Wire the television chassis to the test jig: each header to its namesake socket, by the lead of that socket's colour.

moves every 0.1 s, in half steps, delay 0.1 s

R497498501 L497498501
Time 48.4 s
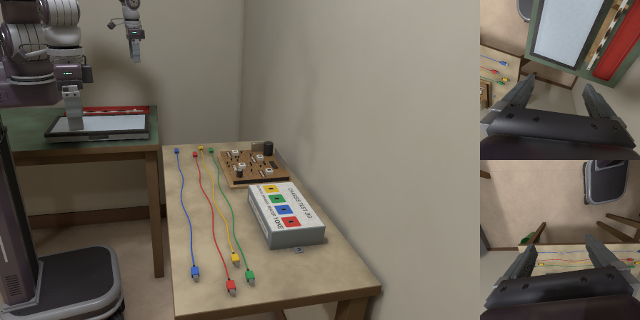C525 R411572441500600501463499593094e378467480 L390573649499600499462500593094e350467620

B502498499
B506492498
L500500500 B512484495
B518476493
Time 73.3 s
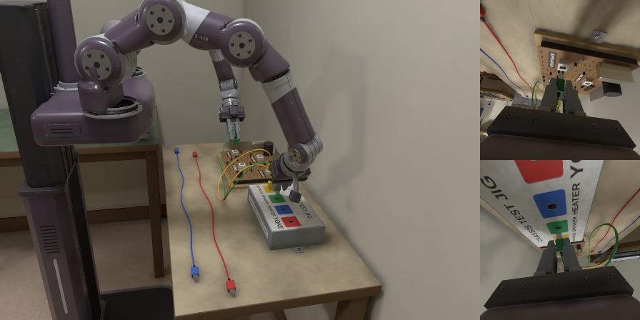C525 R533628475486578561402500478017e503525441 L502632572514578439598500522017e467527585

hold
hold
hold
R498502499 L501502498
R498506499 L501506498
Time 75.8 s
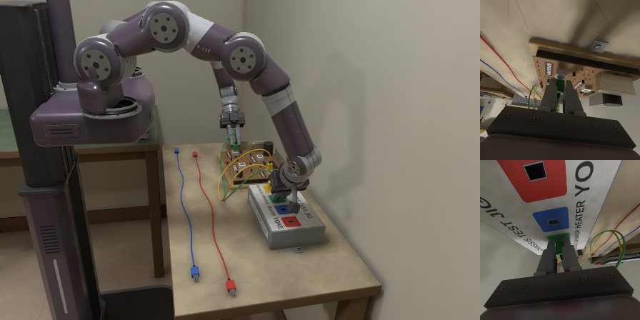C525 R533635474486577562402500478017e504531440 L502638572515576436597500523017e467534587

hold
hold
R498502504 L502502501
R498504504498502499500 L502506501
R498508504 L502512501
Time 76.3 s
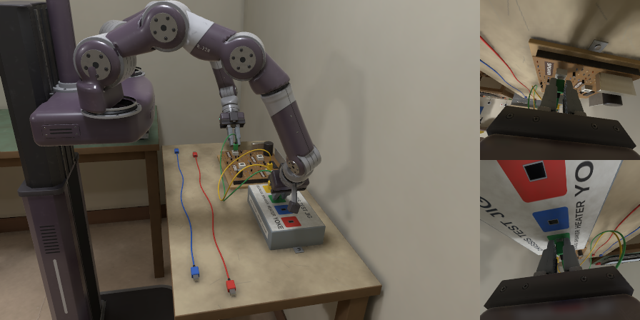C525 R533635474486577562402500478017e504531440 L502638572515576436597500523017e467535587

R498510504 L502516501
R498514504 L502520501
R498516504 L502524501
R498518504 L502524501
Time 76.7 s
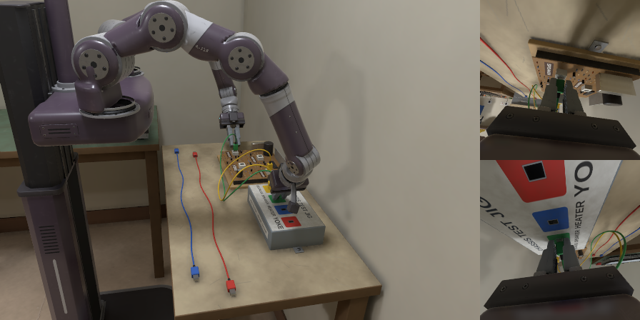C525 R533635474487577562402501478017e504532440 L502639572516575435597499523017e467537587

hold
hold
L503518499
L503520499
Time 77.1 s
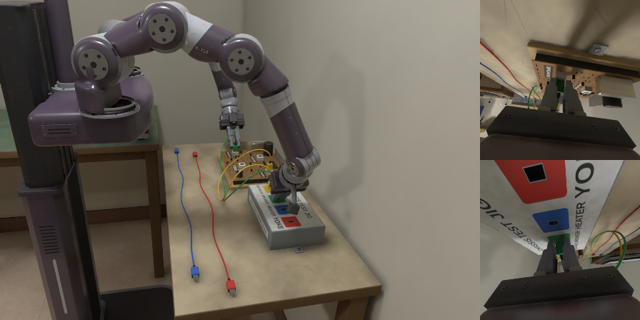C525 R533635474487577563402501478017e504532440 L502640573516575435597499522017e467537587

hold
hold
R498508504 L502510496
R498502504 L502502496
R498500504 L502500496
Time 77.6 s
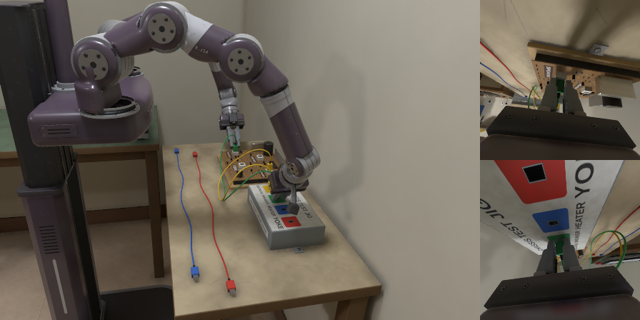C525 R533635474487577562402501479017e504532440 L502640573516575436597499523017e467536587

hold
hold
R497500505500500500510
R497500505500500500508
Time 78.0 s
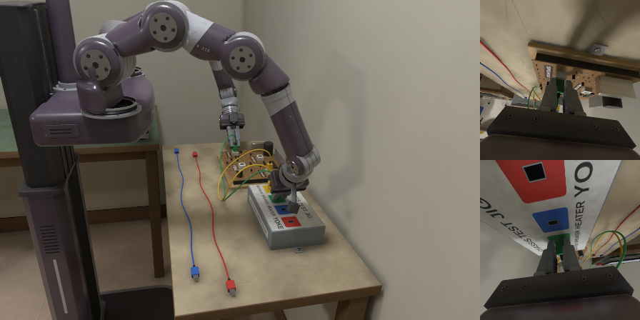C525 R533635474487578562402500479022e504531440 L502640573515576437597500522017e467536587

R498500504
hold
R497496501
R497492510
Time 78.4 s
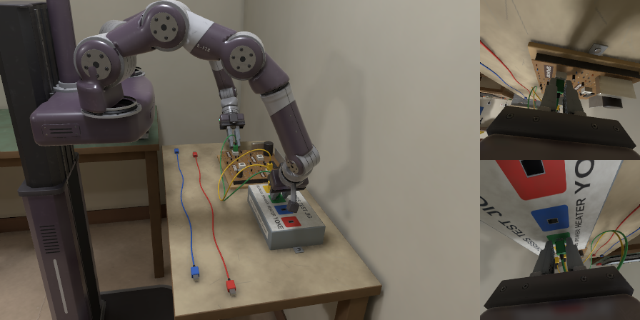C525 R533635475487578562402500479025e504531441 L502640573515576436597500523017e467536587

R495490513
R497494510
R498498504
hold
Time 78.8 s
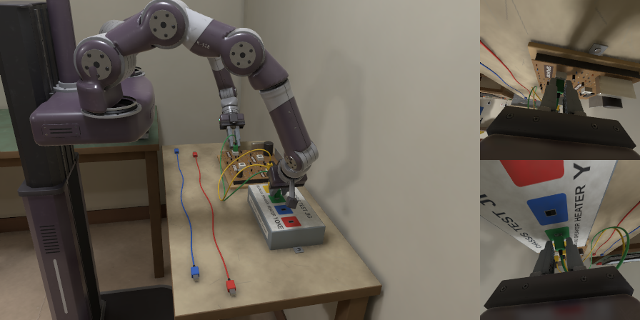C525 R532634478487578561402500479025e504529442 L502640573515576436597500523017e467536587

R498498499500500500475
hold
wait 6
R497500496
hold
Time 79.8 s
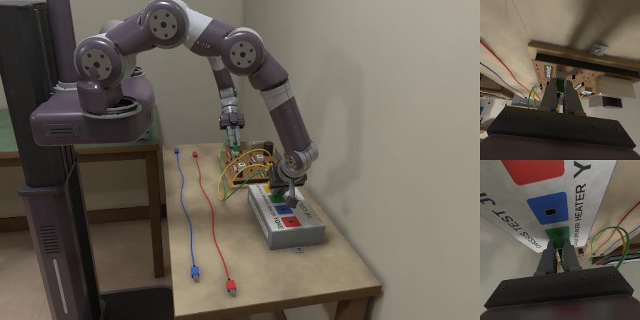C525 R532633478487578561402501479017e504529442 L502640573515576436597500522017e467536587

hold
R497502496
R497506496
R497510496
R497514496
R497518496
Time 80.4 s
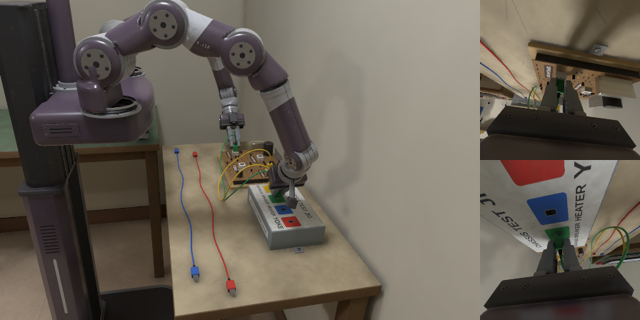C525 R532634478487577562402501479017e504530442 L502640573515576436597500523017e468536587

R497520496
R497522496
hold
hold
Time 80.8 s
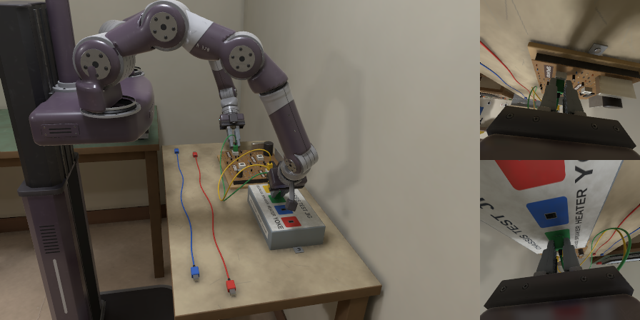C525 R532635478487577563402501479017e504532442 L502640573515576436597500523017e468536587

R498506499 L501496498
R498498499 L501494498
hold
R496496498
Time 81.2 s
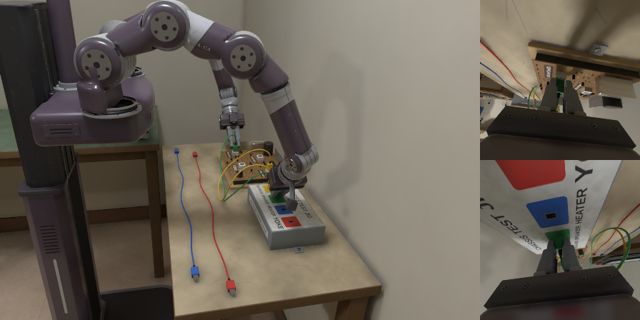C525 R532635478486578561402500479017e504531442 L502640573515576437597500522017e467535587

hold
hold
hold
R496494498
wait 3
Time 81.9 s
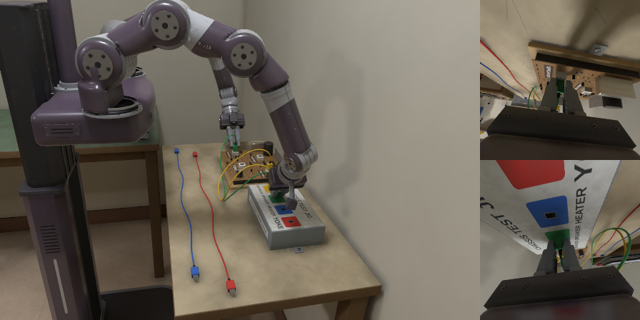C525 R532635478487578561402500479017e504530442 L502640573515576437597500522017e467535587

L496496498
hold
L496496498500500500500
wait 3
L496496498501500498500
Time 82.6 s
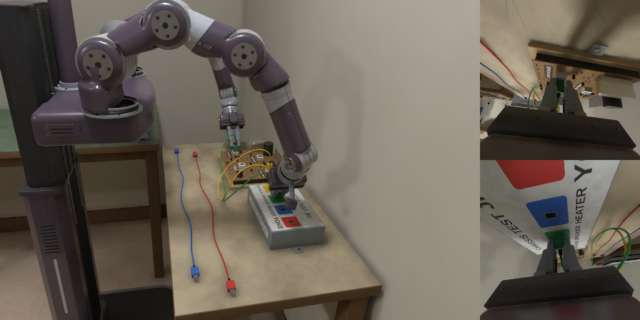C525 R532635478487578561402500479017e504530442 L502640573515576437597500523017e467535587

hold
R499494497502500501513 L496498498500500500513
hold
hold
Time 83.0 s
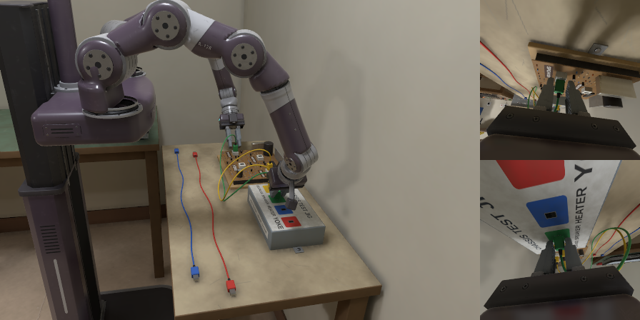C525 R532634478487578562402500479030e504530442 L502640573515576437597499523030e467535587

hold
R499496497498500499500 L501494503502500501500
R501478485492500498500 L500476513508500502500
R504458471487500495500 L496458525514500503500
